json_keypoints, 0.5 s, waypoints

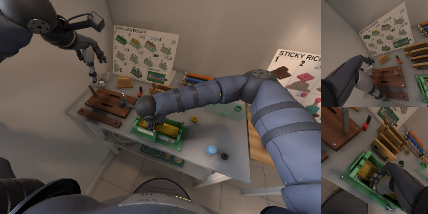R 380 78 36, -30 6 -95, 93 -20 -31, 0, tips 15 40 124, 23 52 125, 6 52 125, -10 43 56, -22 42 51. L 470 271 283, 0 0 -100, -99 -17 0, 96, tips 15 12 123, 24 -105 124, 6 -106 125, -10 -40 66, -21 -39 60. Base. Head 6 52. Camera 124 8 540, 61 7 -79, 11 -99 0
{"right": {"points": [416.7, 70.6, 150.3, 371.2, 80.3, 39.2, 389.8, 76.2, 33.0], "thumb": [15.2, 39.5, 124.1], "index": [23.3, 52.5, 124.8], "middle": [5.8, 52.2, 125.1], "ring": [-10.3, 42.9, 55.7], "little": [-21.9, 41.6, 50.9]}, "left": {"points": [470.4, 271.6, 402.6, 413.3, 261.2, 282.6, 527.6, 281.1, 282.6], "thumb": [15.1, 12.3, 123.0], "index": [24.0, -105.4, 124.4], "middle": [5.9, -106.2, 125.3], "ring": [-9.9, -39.9, 66.4], "little": [-21.0, -39.1, 59.9]}, "base": [0.0, 0.0, 0.000], "head": [0.109, 0.913]}

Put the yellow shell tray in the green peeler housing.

{"right": {"points": [424.2, 69.1, 137.5, 367.9, 81.2, 31.8, 385.7, 77.3, 23.7], "thumb": [16.1, 55.2, 118.5], "index": [21.7, 45.5, 122.4], "middle": [5.5, 44.5, 121.3], "ring": [-10.1, 42.4, 55.8], "little": [-21.4, 41.6, 50.8]}, "left": {"points": [470.4, 271.3, 402.5, 413.3, 261.2, 282.4, 527.6, 281.0, 282.5], "thumb": [15.0, 12.0, 123.1], "index": [23.6, -105.5, 124.3], "middle": [5.5, -106.2, 125.3], "ring": [-9.9, -40.1, 66.2], "little": [-21.4, -39.2, 60.1]}, "base": [0.0, 0.0, 0.001]}
